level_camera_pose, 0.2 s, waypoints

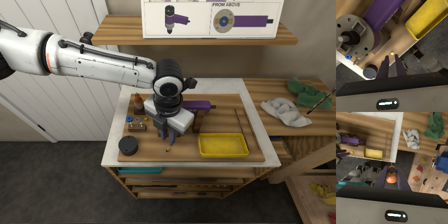R 374 172 258, 0 100 0, 100 0 0, 33. L 1 461 245, 0 100 0, 81 0 -59, 21. Base. Head 0 52. Camera 563, 0 79 62, 100 0 0
R593543314500600500600500500033 L500615311500600500581500441021 B500500500 E500500

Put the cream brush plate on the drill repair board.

R593543314500600500600500500000 L500603312500600500576500435061 E500499
